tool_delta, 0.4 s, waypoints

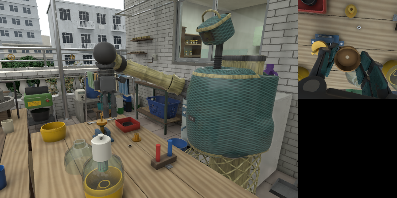R -164 226 671, 1 100 -1, 38 -1 -93, 52. Camera 390, 0 25 97, 100 0 0

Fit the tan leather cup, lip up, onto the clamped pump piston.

R441417500501500500499
